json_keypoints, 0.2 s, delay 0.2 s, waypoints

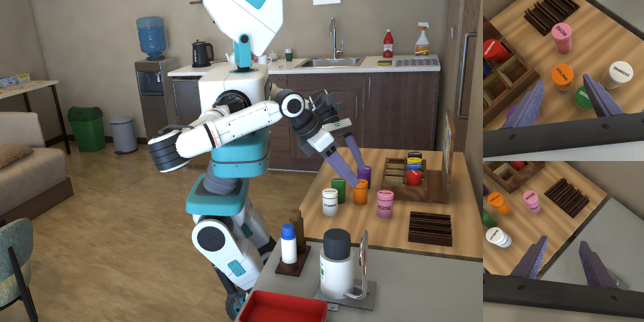R 371 -395 1010, 54 20 -82, 34 -94 0, 60. L 417 -103 910, 37 -45 -81, -77 -64 0, 73. Base. Camera 262 -1450 1459, -14 93 -35, 99 12 -8
{"right": {"points": [305.6, -419.2, 1108.4, 356.9, -357.7, 1010.4, 384.3, -433.2, 1010.2]}, "left": {"points": [372.6, -48.5, 1007.7, 381.5, -132.3, 910.5, 452.9, -73.0, 910.2]}, "base": [0.0, 0.0, 0.000]}

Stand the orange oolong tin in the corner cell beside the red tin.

{"right": {"points": [305.8, -418.7, 1108.7, 357.1, -357.3, 1010.6, 384.5, -432.9, 1010.6]}, "left": {"points": [384.6, -58.0, 985.2, 393.9, -141.8, 887.9, 464.9, -82.1, 887.5]}}
